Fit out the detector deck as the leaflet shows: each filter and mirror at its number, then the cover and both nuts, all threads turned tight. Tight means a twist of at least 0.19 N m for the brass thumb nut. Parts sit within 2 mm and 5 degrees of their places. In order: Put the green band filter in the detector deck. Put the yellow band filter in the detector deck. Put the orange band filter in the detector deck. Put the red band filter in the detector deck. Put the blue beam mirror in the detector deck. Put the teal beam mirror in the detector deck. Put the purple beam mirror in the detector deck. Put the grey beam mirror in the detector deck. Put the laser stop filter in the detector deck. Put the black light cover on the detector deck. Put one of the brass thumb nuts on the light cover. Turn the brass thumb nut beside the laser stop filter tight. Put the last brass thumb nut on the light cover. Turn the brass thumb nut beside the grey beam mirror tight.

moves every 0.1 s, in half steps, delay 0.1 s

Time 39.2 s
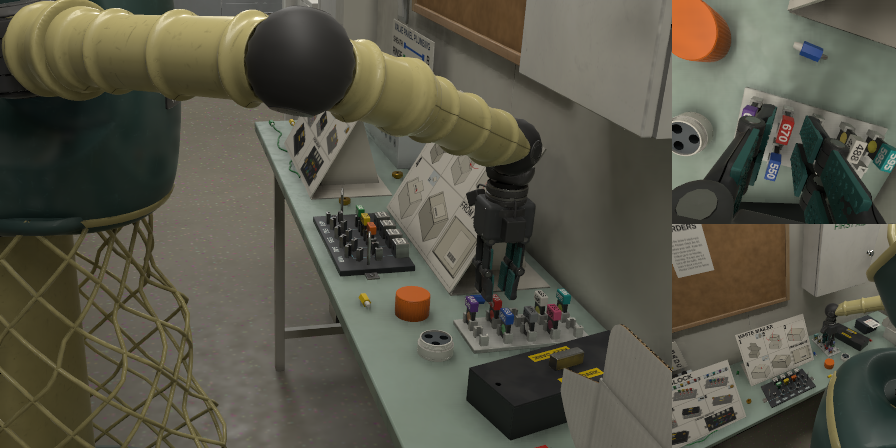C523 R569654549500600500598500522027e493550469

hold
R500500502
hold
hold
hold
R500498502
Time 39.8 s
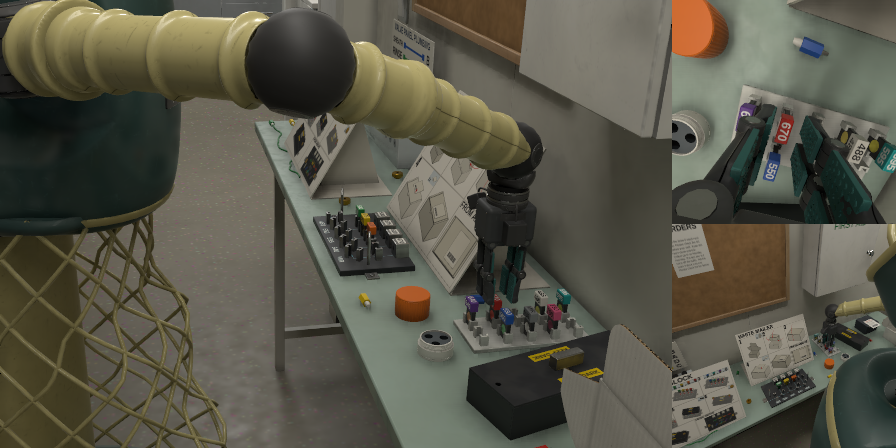C523 R569653550500600500598500522027e493549469

hold
R500500502
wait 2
R498506502
R500512502
R500516500
R500514500
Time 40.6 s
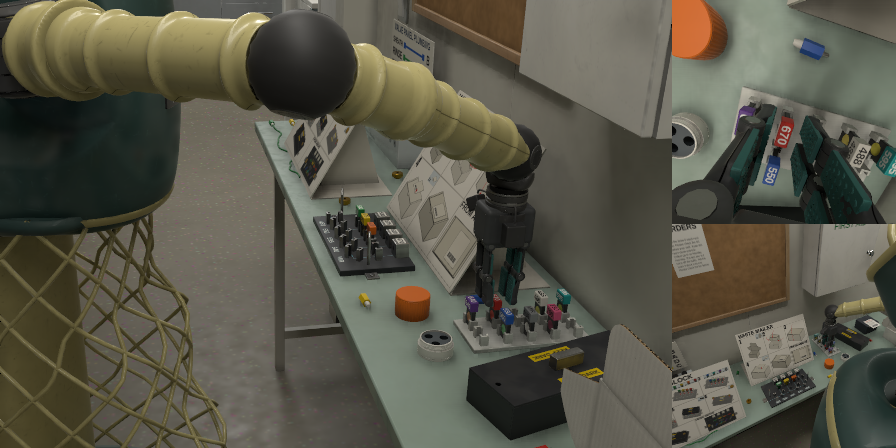C523 R569655550500600500598500522027e494551470

R500510500
R500506502
R500504502
hold
R500500500500500500473
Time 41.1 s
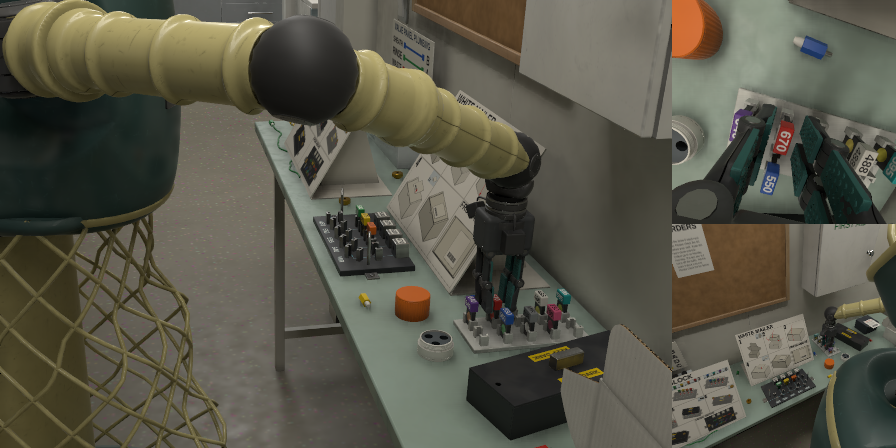C523 R569658550500600500598500522027e494552470

hold
hold
hold
hold
hold
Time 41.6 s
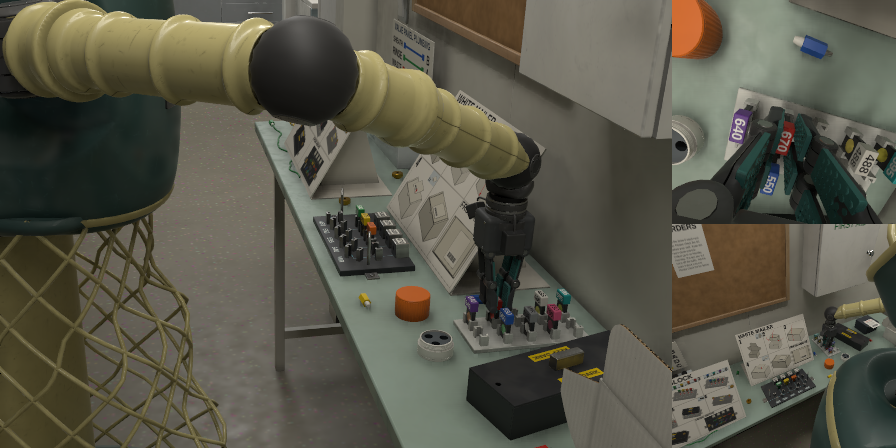C523 R569658550500600500598500522012e494552470

R500484500
R500468502
R496460508
R487462515500498498500e494482496
R472470536500498494500e494484496
